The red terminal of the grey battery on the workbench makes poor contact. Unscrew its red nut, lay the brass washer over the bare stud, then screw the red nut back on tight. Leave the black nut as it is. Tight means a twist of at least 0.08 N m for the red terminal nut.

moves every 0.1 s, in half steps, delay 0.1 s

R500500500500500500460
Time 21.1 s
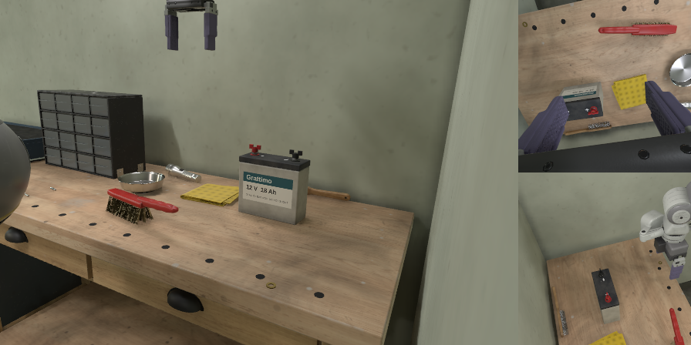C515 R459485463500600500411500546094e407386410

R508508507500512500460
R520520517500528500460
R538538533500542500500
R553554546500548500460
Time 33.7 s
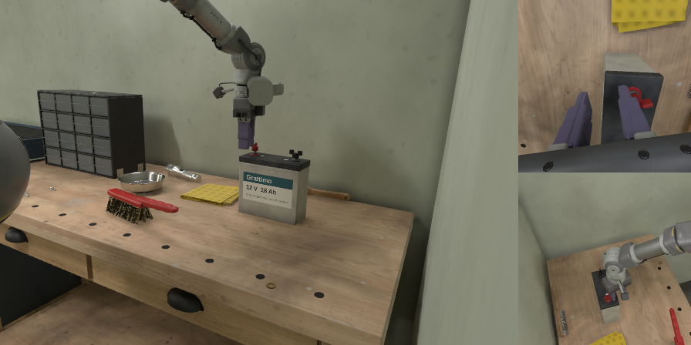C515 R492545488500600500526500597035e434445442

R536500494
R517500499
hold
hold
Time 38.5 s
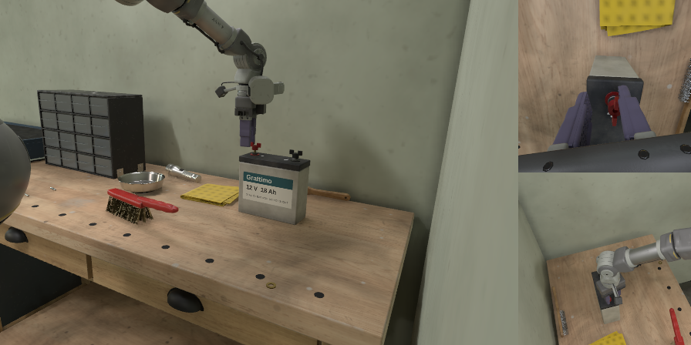C515 R492544494500600500526500597035e433450444

R509498462
R527498463
R546498471
R554500480
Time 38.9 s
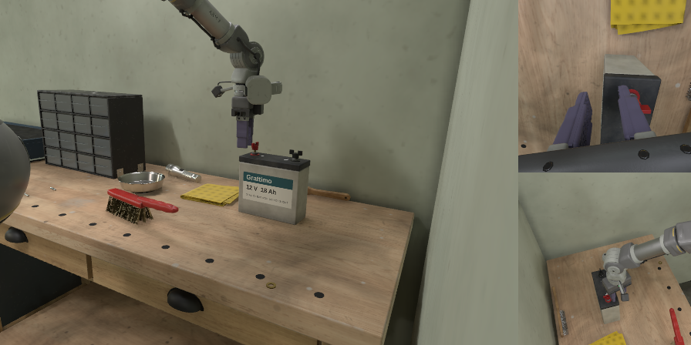C515 R491544489500600500526500597035e434444442

R555500497
R546500511
R529500525
R512500532
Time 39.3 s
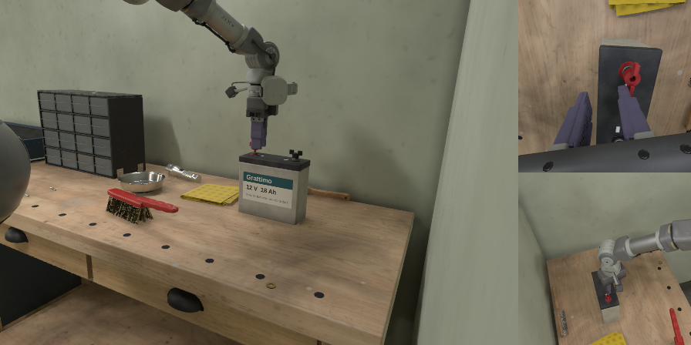C515 R500544486500600500526500597034e439453439

R491500538
R473500537
R455500530
R446498520
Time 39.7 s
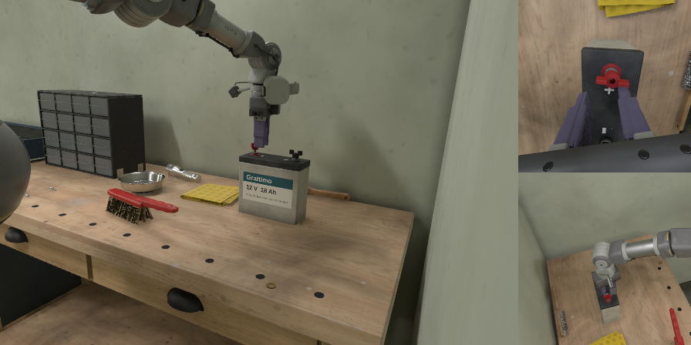C515 R501544492500600500526500597034e439462440

R445498506
R451496490
R467498474
R483498464
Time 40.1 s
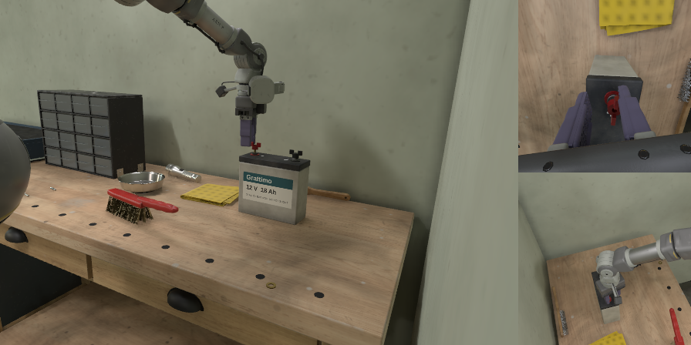C515 R492544494500600500526500597034e433450444

R504498461
R524498463
R543498468
R551498478
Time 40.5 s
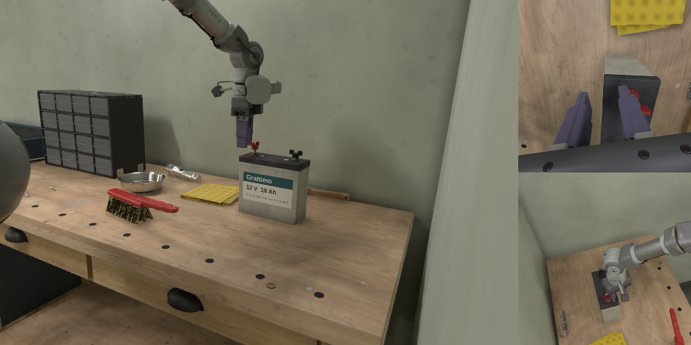C515 R491544488500600500526500597035e433444442

R537490487
R518482500
R502480523
R498484543
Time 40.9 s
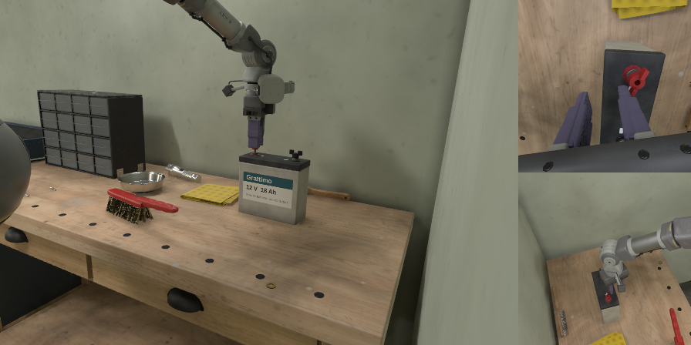C515 R498543485500600500526500597034e437447439

R496496554
R497504550
R497506531
R498502514
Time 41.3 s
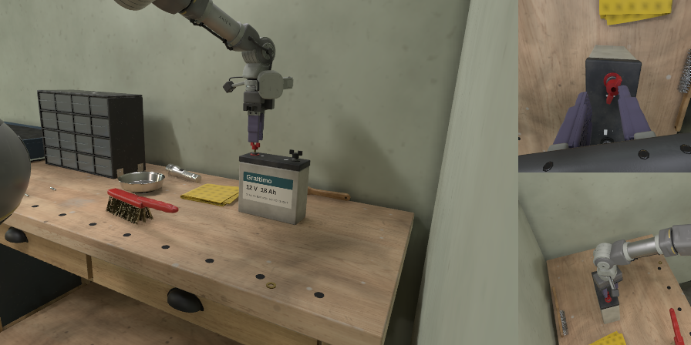C515 R498541492500600500526500597034e436456442

hold
hold
R500510500500510500500
R500522500500520500500
